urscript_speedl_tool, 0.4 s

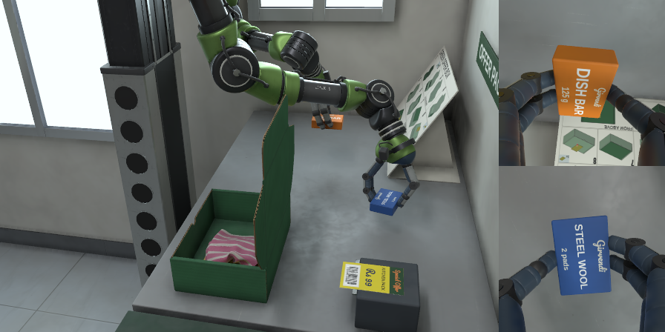R 296 651 1036, -16 95 -28, -86 1 52, 49, tips 0 -32 144, 12 34 147, -12 33 147. L 193 572 1342, 29 95 -8, 24 0 97, 46, tips 0 32 145, 12 -31 147, -12 -31 146. Base. Camera 724, -2 47 88, 100 5 0

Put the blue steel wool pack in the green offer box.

speedl(in_tool([0.083, 0.144, -0.181, -0.06, 0.03, 0.03]), a=5) # right
rq_move(186) # right
set_thumb([0.000, 0.000, 0.000]) # right
set_index([0.000, 0.000, 0.000]) # right
set_middle([0.000, 0.000, 0.000]) # right
speedl(in_tool([0.000, 0.000, 0.000, 0.00, 0.00, 0.00]), a=5) # left
rq_move(192) # left
set_thumb([0.000, 0.000, 0.000]) # left
set_index([0.000, 0.000, 0.000]) # left
set_middle([0.000, 0.000, 0.000]) # left
set_base([0.000, 0.000, 0.000])
